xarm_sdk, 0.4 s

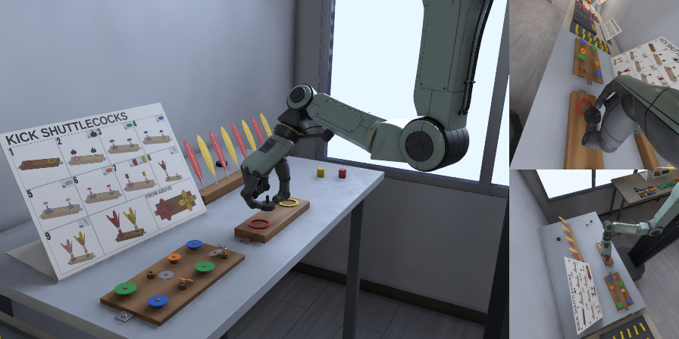R 436 -7 893, 0 -1 -100, 46 89 -1, 18, tips 23 30 129, 23 80 131, 8 54 76, -14 51 67. Base. Camera -72 964 1344, 46 -83 -31, -87 -49 1
arm.set_servo_cartesian([436.1, -7.3, 893.1, -179.6, 0.0, 152.4])
arm.set_gripper_position(134)
arm.move_thumb(22.8, 29.9, 129.3)
arm.move_index(23.5, 80.4, 130.6)
arm.move_middle(7.9, 54.0, 75.5)
arm.move_ring(-14.2, 50.9, 67.5)
base.move(0.0, 0.0, 0.0)

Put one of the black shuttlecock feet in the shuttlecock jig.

arm.set_servo_cartesian([438.9, 26.6, 880.6, -180.4, -0.3, 159.9])
arm.set_gripper_position(21)
arm.move_thumb(22.6, 37.5, 126.4)
arm.move_index(24.9, 71.4, 126.8)
arm.move_middle(7.8, 53.7, 76.2)
arm.move_ring(-14.2, 50.9, 67.4)
